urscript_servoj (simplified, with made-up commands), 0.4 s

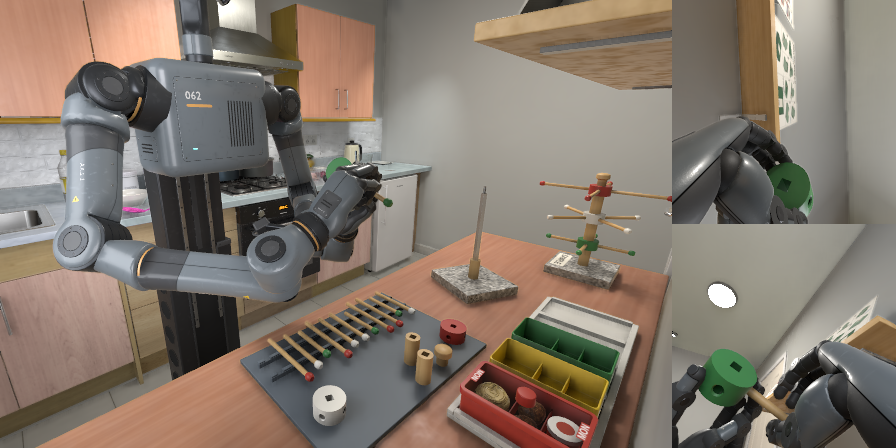R joints 18 22 -33 85 -25 53 86, 513 40 349, -5 99 -14, 33 15 93, 22, tips 17 28 123, 25 66 124, 6 66 124, -13 40 66. L joints -4 21 -41 103 22 59 93, 448 62 367, 0 -65 76, -85 -40 -34, 46, tips 16 -13 123, 26 -75 124, 6 -75 124, -14 -43 56. Torso joints 831. Base. Camera 872 -457 474, -62 72 -30, 76 65 0
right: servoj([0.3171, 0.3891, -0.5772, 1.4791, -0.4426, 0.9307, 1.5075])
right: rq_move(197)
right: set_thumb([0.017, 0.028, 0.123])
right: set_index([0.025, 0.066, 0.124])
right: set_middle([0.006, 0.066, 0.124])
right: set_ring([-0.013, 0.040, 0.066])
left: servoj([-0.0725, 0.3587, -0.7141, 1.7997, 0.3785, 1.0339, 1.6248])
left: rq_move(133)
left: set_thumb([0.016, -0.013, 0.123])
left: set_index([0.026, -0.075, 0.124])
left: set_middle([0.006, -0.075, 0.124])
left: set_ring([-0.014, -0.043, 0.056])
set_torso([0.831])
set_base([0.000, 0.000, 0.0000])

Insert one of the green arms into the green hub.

right: servoj([0.3230, 0.5351, -0.5715, 1.5387, -0.4860, 0.9196, 1.5745])
right: set_thumb([0.016, 0.028, 0.123])
right: set_middle([0.006, 0.067, 0.125])
right: set_ring([-0.013, 0.041, 0.066])
left: servoj([-0.0591, 0.3530, -0.7105, 1.7744, 0.3617, 1.0687, 1.6012])
left: rq_move(172)
left: set_thumb([0.022, -0.057, 0.109])
left: set_index([0.025, -0.056, 0.119])
left: set_middle([0.006, -0.056, 0.117])
left: set_ring([-0.013, -0.043, 0.056])
set_base([0.000, 0.000, 0.0002])
